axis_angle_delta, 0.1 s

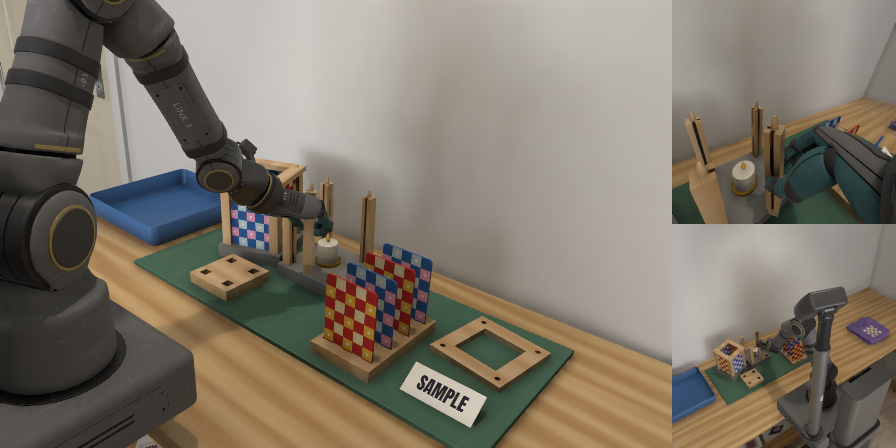R 517 36 136, 53 31 -79, 50 -87 0, 14, tips 14 26 105, 18 52 106, 4 53 105. Base. Camera -167 -582 559, 71 58 -41, 64 -77 3

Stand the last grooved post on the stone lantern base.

position: 0.9 -1.1 0.3; rotation: 0.00 0.00 -1.00 13.5; gripper: 0.0; thumb: 0.1 0.7 -0.2; index: -0.1 -0.5 -0.2; middle: 0.0 -0.2 -0.1
base: 0.0 0.0 0.0
